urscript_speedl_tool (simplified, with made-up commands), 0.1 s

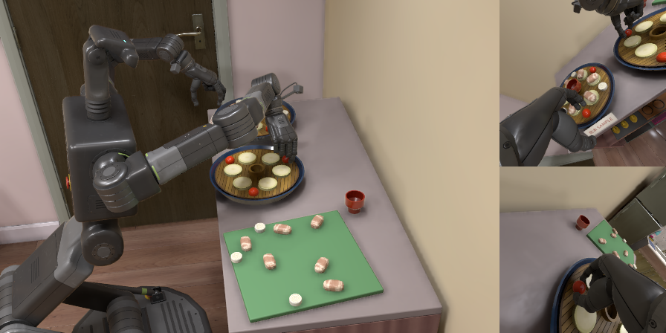R 65 1004 1455, -1 100 -1, 43 -1 -90, 13, tips 15 27 124, 15 67 125, 6 43 71, -9 40 63, -21 39 57. L -189 946 1716, 0 100 0, -100 -1 -5, 62, tips 15 -8 124, 24 -85 126, 6 -86 126, -10 -40 66, -22 -39 60. Base. Camera 1063, -3 58 81, 100 5 0

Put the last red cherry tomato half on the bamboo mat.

right: speedl(in_tool([-0.001, -0.001, 0.025, 0.00, 0.00, 0.00]), a=5)
right: rq_move(229)
right: set_thumb([0.000, 0.000, 0.000])
right: set_index([0.000, 0.000, 0.000])
right: set_middle([0.000, 0.000, 0.000])
right: set_ring([0.000, 0.000, 0.000])
right: set_little([0.000, 0.000, 0.000])
left: speedl(in_tool([0.000, 0.000, 0.000, 0.00, 0.00, 0.00]), a=5)
left: rq_move(89)
left: set_thumb([0.000, 0.000, 0.000])
left: set_index([0.000, 0.000, 0.000])
left: set_middle([0.000, 0.000, 0.000])
left: set_ring([0.000, 0.000, 0.000])
left: set_little([0.000, 0.000, 0.000])
set_base([0.000, 0.000, 0.00])
